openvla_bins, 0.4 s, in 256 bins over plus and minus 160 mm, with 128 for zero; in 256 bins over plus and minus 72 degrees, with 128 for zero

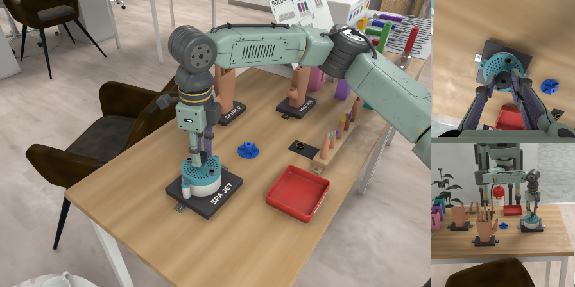R -36 23 707, 2 77 64, 33 -61 72, 31. Base. Camera 579, -3 -77 -64

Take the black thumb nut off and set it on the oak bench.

120 109 124 128 131 131 0 128 128 128
